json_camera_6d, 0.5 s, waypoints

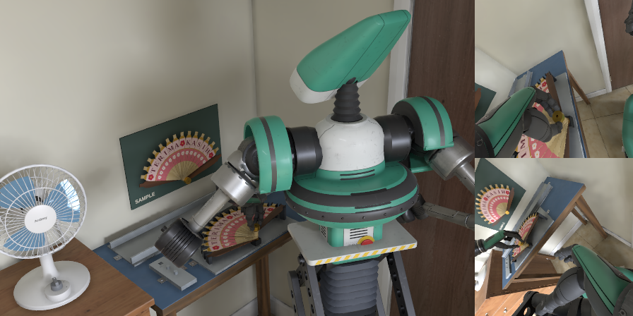R 342 224 1629, -89 41 -20, -16 14 98, 96, tips 15 -12 123, 21 106 124, 4 106 125, -13 107 122, -28 104 102. L 57 221 1745, 9 90 42, -49 41 -77, 17, tips 15 -31 124, 24 -65 125, 6 -61 124, -10 -41 61, -22 -40 54. Base. Camera 1015, -6 -91 -42
{"right": {"position": [0.342, 0.224, 1.629], "rotation": [-0.425, -0.903, 0.057, -0.158, 0.136, 0.978], "gripper": 0.096, "thumb": [0.015, -0.012, 0.123], "index": [0.021, 0.106, 0.124], "middle": [0.004, 0.106, 0.125], "ring": [-0.013, 0.107, 0.122], "little": [-0.028, 0.104, 0.102]}, "left": {"position": [0.057, 0.221, 1.745], "rotation": [0.867, 0.135, -0.480, -0.490, 0.407, -0.771], "gripper": 0.017, "thumb": [0.015, -0.031, 0.124], "index": [0.024, -0.065, 0.125], "middle": [0.006, -0.061, 0.124], "ring": [-0.010, -0.041, 0.061], "little": [-0.022, -0.040, 0.054]}, "base": [0.000, 0.000, 0.000]}

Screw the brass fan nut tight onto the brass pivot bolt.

{"right": {"position": [0.342, 0.224, 1.629], "rotation": [-0.426, -0.903, 0.057, -0.158, 0.136, 0.978], "gripper": 0.096, "thumb": [0.015, -0.012, 0.123], "index": [0.021, 0.106, 0.124], "middle": [0.004, 0.106, 0.125], "ring": [-0.013, 0.107, 0.122], "little": [-0.028, 0.104, 0.102]}, "left": {"position": [0.057, 0.222, 1.746], "rotation": [0.132, 0.379, -0.916, -0.987, 0.136, -0.086], "gripper": 0.001, "thumb": [0.018, -0.044, 0.120], "index": [0.022, -0.055, 0.122], "middle": [0.006, -0.058, 0.123], "ring": [-0.011, -0.042, 0.058], "little": [-0.022, -0.041, 0.053]}, "base": [0.000, 0.000, 0.000]}
